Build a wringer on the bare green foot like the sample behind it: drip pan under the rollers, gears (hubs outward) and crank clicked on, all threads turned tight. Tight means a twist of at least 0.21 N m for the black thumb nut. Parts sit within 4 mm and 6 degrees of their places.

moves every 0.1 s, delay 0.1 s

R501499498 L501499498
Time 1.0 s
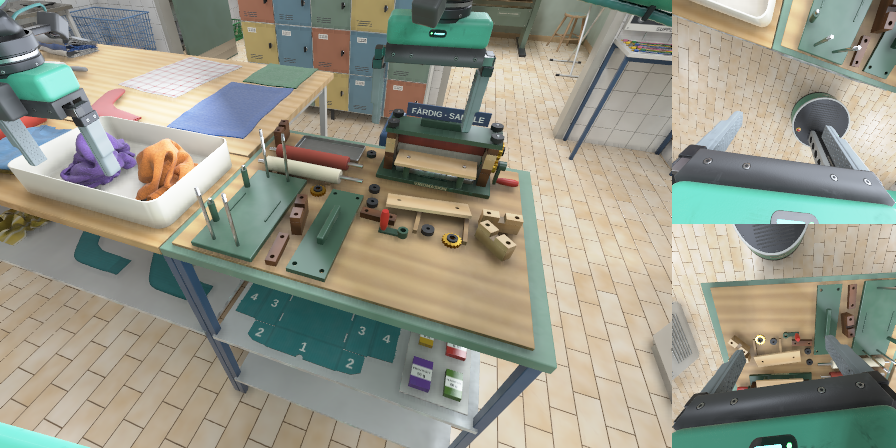C543 R529553358500600500402500522110e600513300 L408563348500600501598500479110e352516274 E512543

B502503502
B507509509
B514519518
B521528527
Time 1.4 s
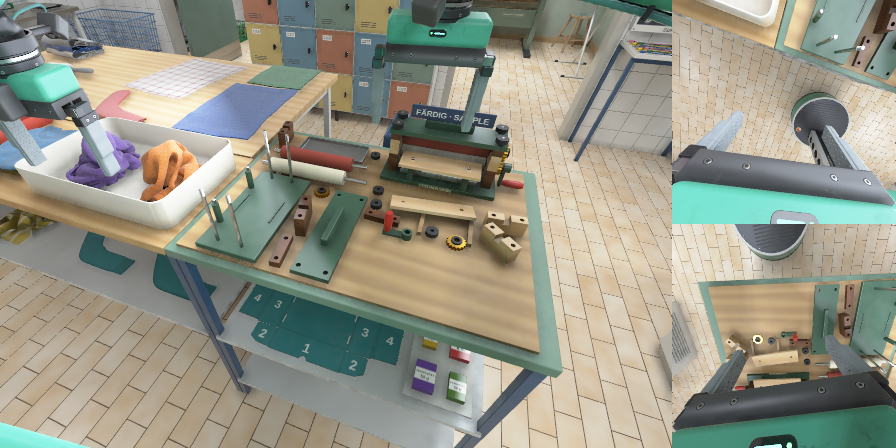C543 R529553358500600500402500522110e600513299 L408562348499600501598501479110e352516275 E512543

B527537534
B531544540
B535551546
B538555551
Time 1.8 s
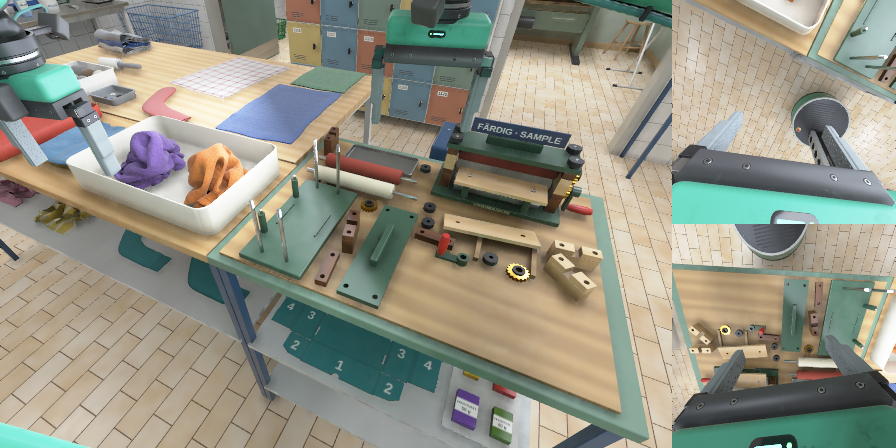C543 R529553358500600499402500522110e602513296 L408563348500600500598501479110e355516274 E512543

B539556553
B539556552
L501498498 B538555551
B536552548
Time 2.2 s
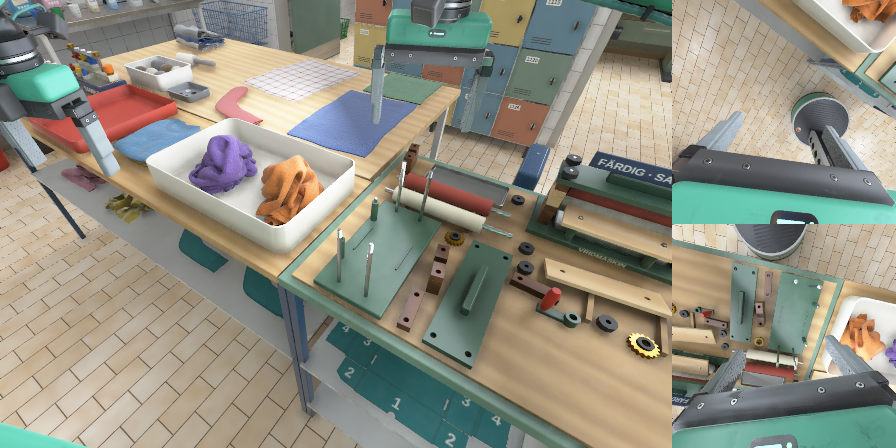C543 R529553358500600499402500522110e604512295 L408563348500600500598500479110e356516273 E512543

B532547544
B528540537
B523532530
B517523522
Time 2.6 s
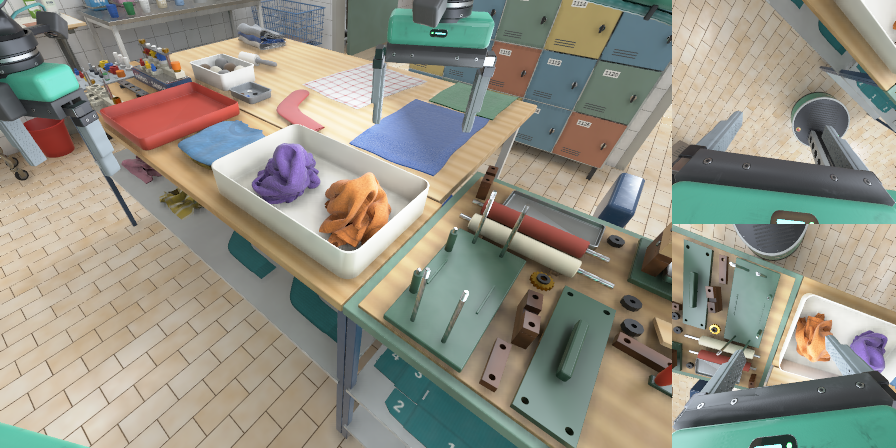C543 R529553357500600499402501522110e603512296 L409563348500600500598500479110e355516273 E512543

B510513513
hold
hold
R502499498
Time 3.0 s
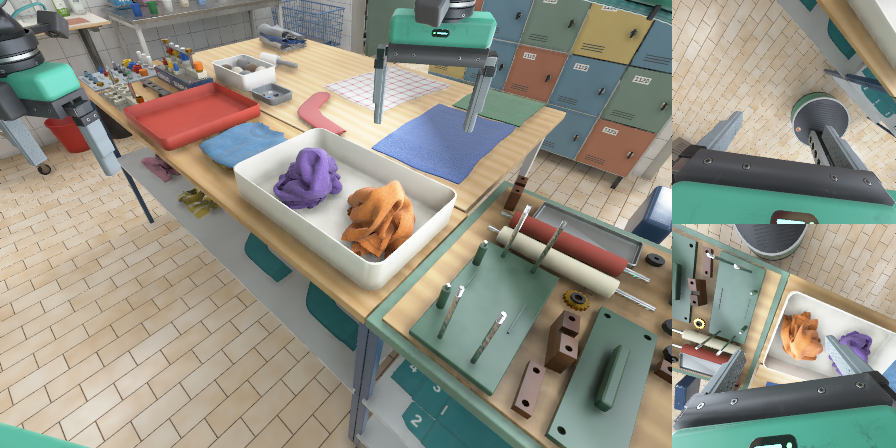C543 R530553357500600499402500522110e601512299 L409563348500600500598500479110e353516273 E512543

hold
hold
hold
hold
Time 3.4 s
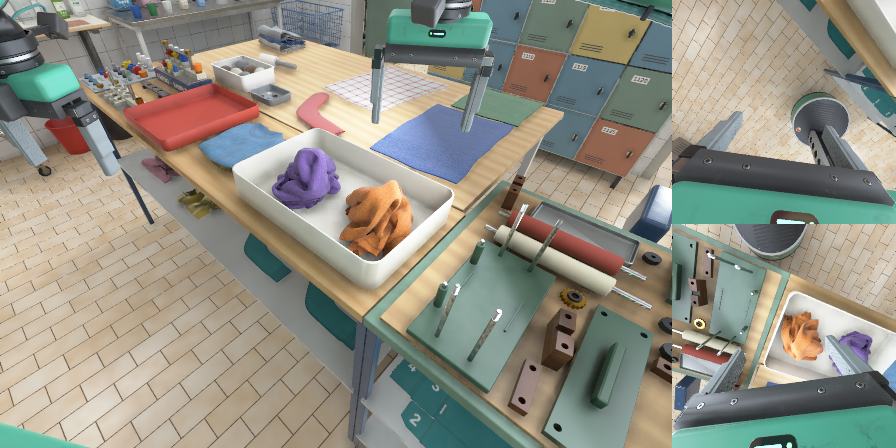C543 R529553358500600499402500522110e600513300 L408563348500600500598500479110e353516274 E512543

hold
hold
hold
hold
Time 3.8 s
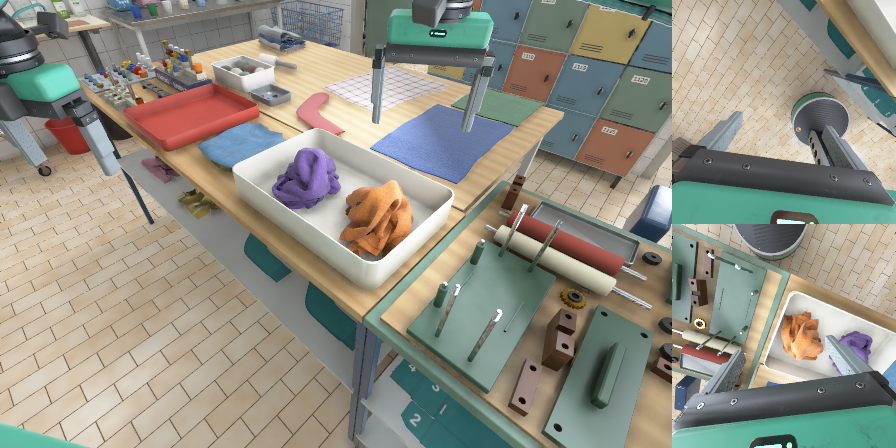C543 R529553358500600499402500522110e600513300 L408563348500600501598500479110e352516274 E512543

E487501
E462503
E427506
E394509
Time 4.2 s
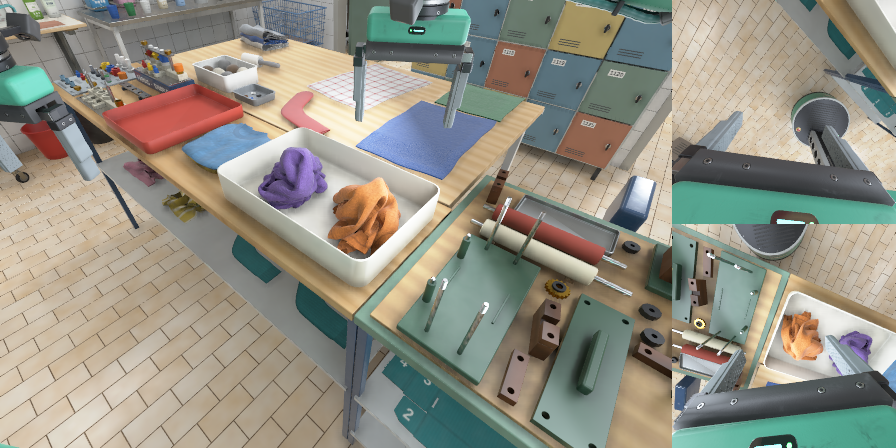C543 R519553360500600499401500514110e594512307 L399563341500600500599500487110e350516262 E508543

E370510
E360511
E364511
E382510
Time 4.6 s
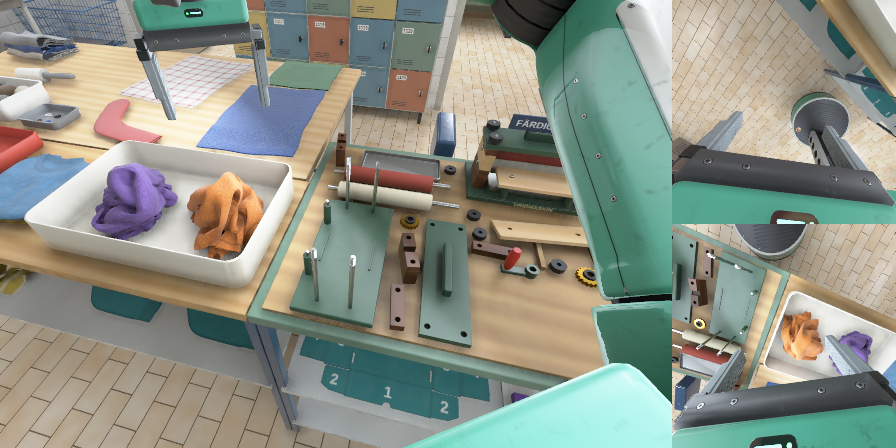C546 R451552354500600500407500463110e543512345 L357562277500600500592500538110e353515184 E478545

E414507
hold
hold
hold
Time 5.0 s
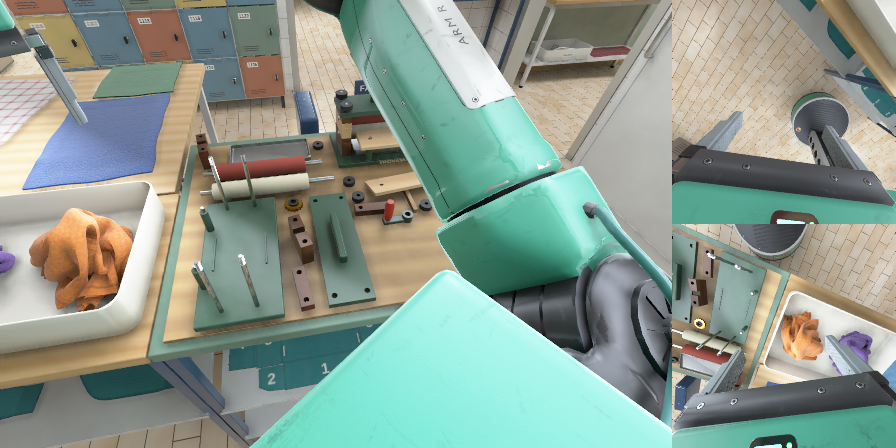C547 R411551330501600500426500433110e500511354 L350561225499600500573500568110e378515137 E457547

hold
hold
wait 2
R508508516499509500491
R515517534499519499500
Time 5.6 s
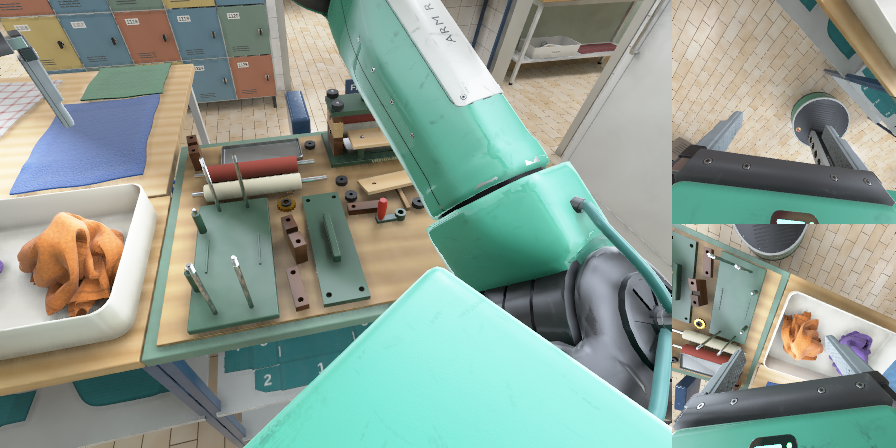C547 R410551328501600500427500432110e498511354 L350561223499600500572500569110e380515135 E456547

R521524549498526499500
R523527554498529499500
R524529557497531499500e528516519
R524529557497532499500e527514516
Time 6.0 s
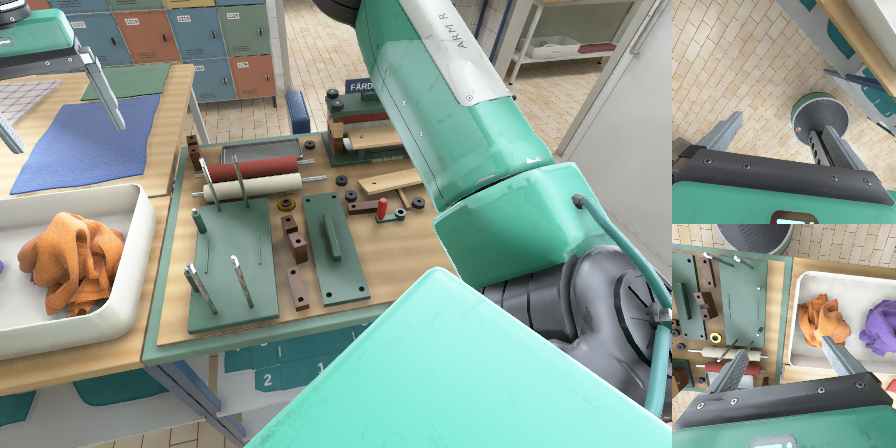C547 R416559343501600497411500455101e507517362 L350561223499600500572500569110e380514135 E456547

R524529557498532500500
R523530557498532500500
R523529557498532500500
R523529557498531501500
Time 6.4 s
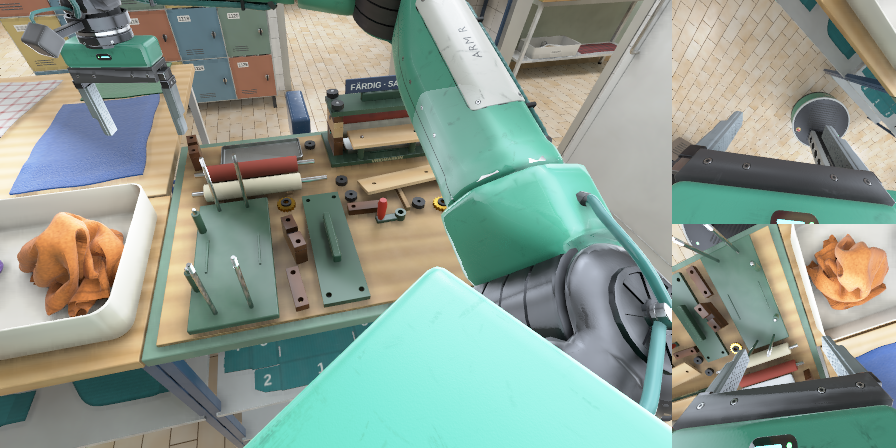C547 R425572367500600493400500499101e519523368 L350561223500600500572500569110e380515135 E456547

R523529557498531501500
R522530557498531501500e515517507
R522532556498531501500e511517506
R522533556498531502500e508518506
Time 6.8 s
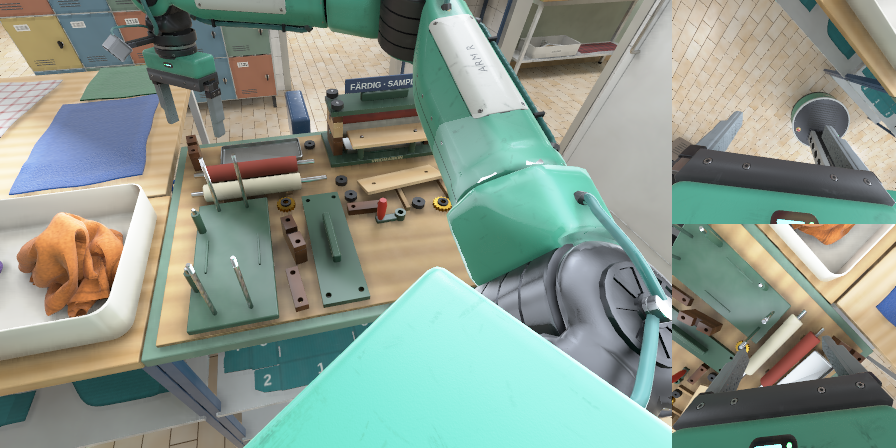C548 R435586393495599490412501548101e527531372 L350561223499600500572500569110e379515134 E456547

R521534555498530502500
R520535554499530502500
R521537554499530502500
R520535553500529502500
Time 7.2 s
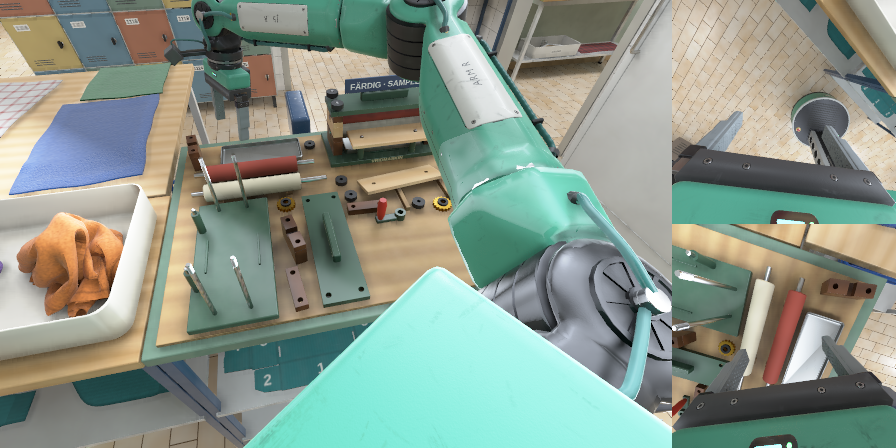C548 R444601416489599490442501581101e530539374 L350561223499600500572500569110e379515135 E456547

R518531548500526502500
R514525539500521502500
R508514522500512502500
R503504507501504501500
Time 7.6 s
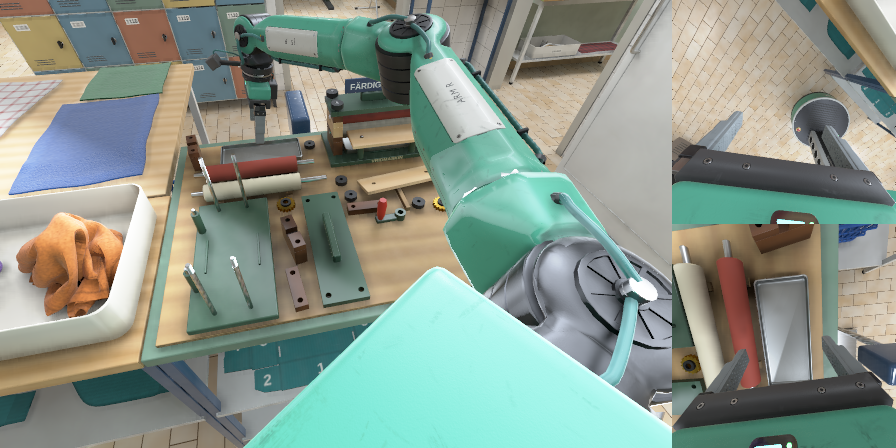C548 R451614436484598494476501597101e527548375 L350561223499600500572500569110e379515134 E456547

hold
R500498498501500500500
hold
hold
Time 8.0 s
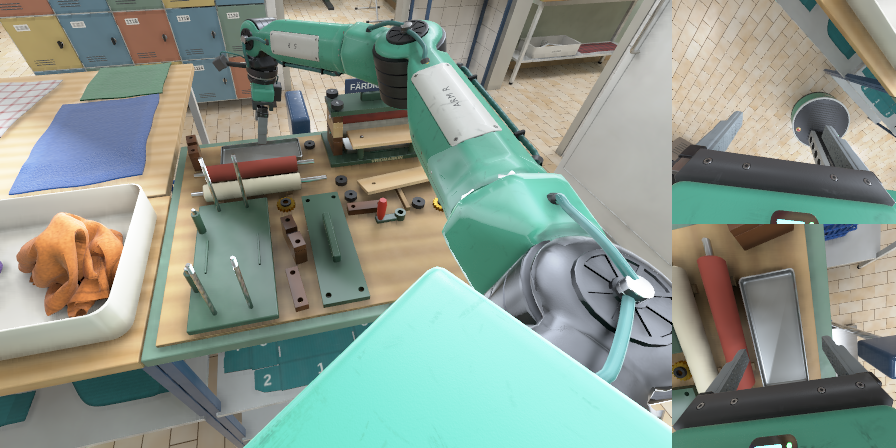C547 R452615438483598496480500598101e527549375 L350561223499600500572500569110e379515134 E456547

hold
R501499499
R502498499
R502498498
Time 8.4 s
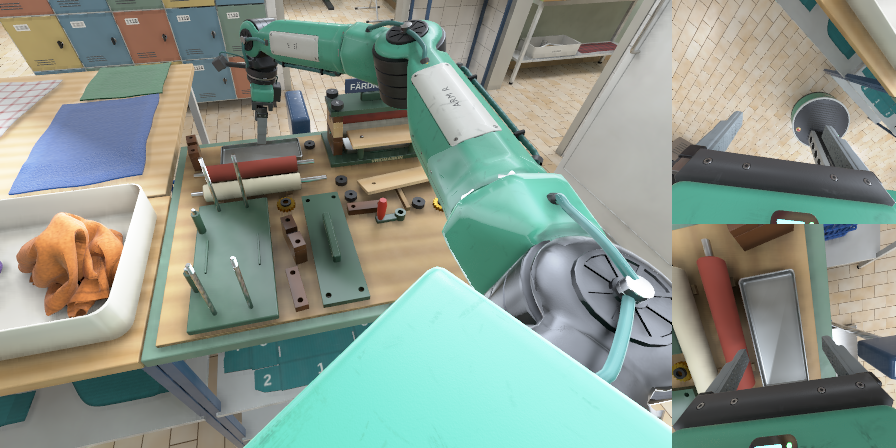C548 R452615438483598496480500598101e527549375 L350561223499600500572500569110e379515134 E456547

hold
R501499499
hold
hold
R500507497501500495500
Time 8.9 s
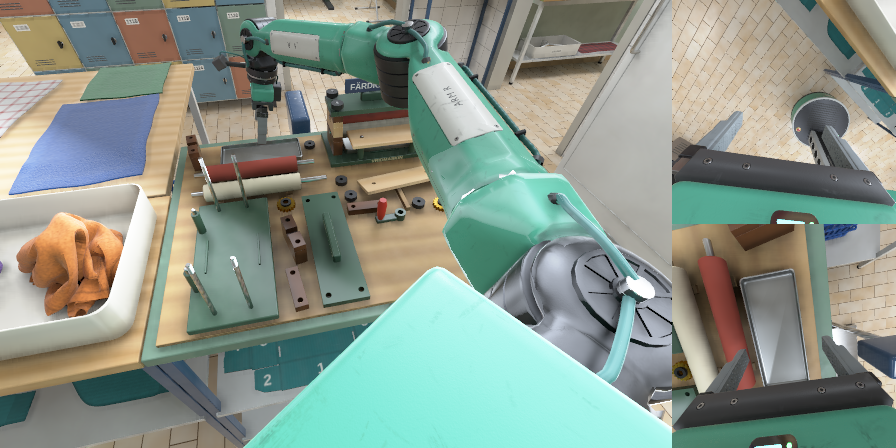C548 R452615438483598496479500598101e528549375 L350561223499600500572500569110e379515134 E456547

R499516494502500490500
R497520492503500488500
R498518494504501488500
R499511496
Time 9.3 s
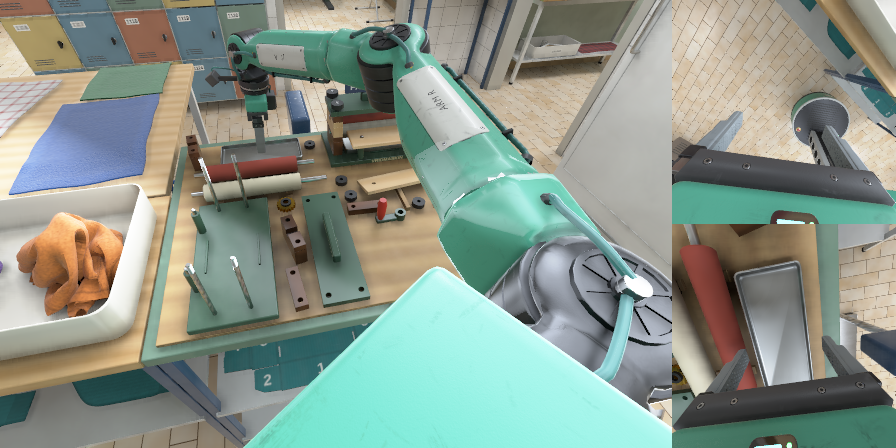C548 R451622436496600499480500598101e522550374 L350561223499600500572500569110e380515134 E456547

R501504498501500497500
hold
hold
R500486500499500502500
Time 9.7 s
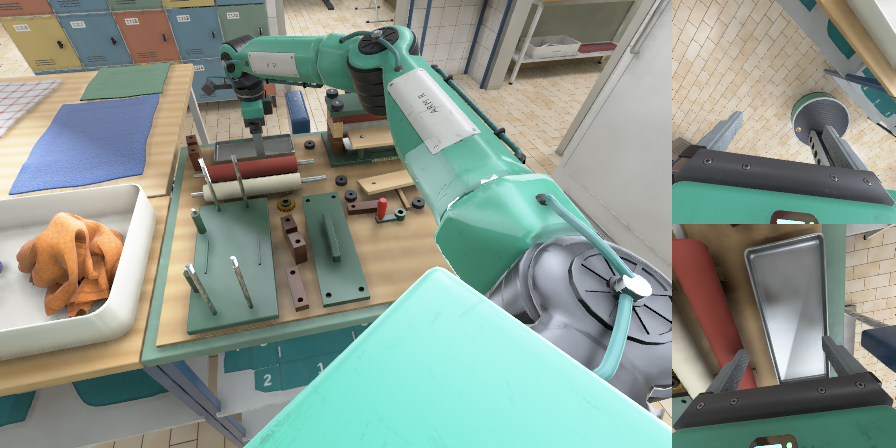C548 R451624436501600501480500598101e519551374 L350561223499600500572500569110e379515134 E456547

R499477501499500506500
R496488507497500516500
R494509511494500525509
R493524512495500523500
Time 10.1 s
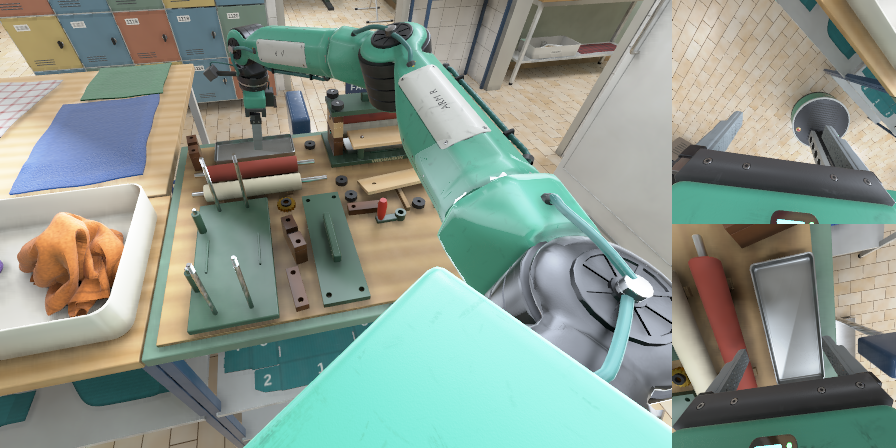C547 R449619438486599497480500598101e523550375 L350561223500600500572500569110e380515135 E456547

R492528507497500515500
R493521502499500508500
R496509499
R500502498500500501500
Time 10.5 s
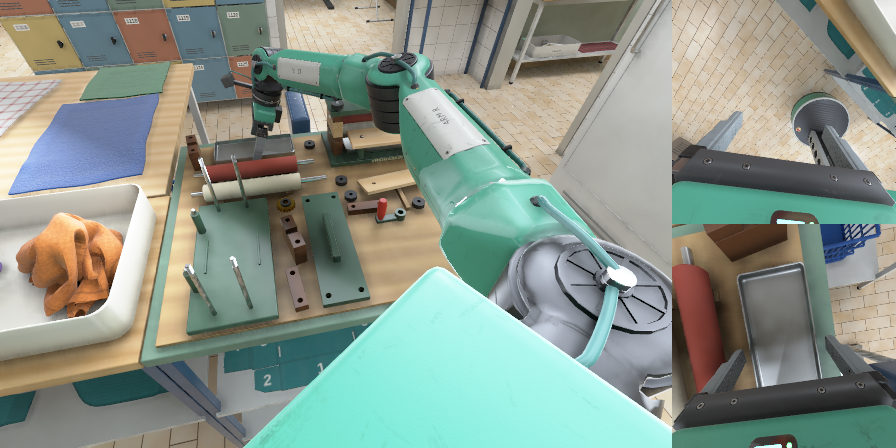C548 R446629440467594493480500598110e526560375 L350561223499600500572500569110e380515134 E456547

R501501498500500500460
R501502499500500500460
R500501500500500500460
R500500499500500500460
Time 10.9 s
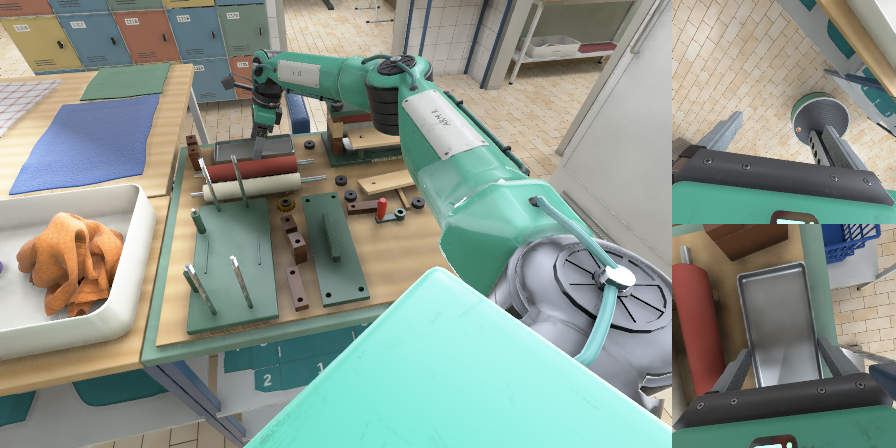C547 R446629440467594493480500598091e525561375 L350561223499600500572500569110e379515134 E456547

R501500499500500500490
R501500499500500500490
R501500499500500500490
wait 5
R501480498500499500500e499488500
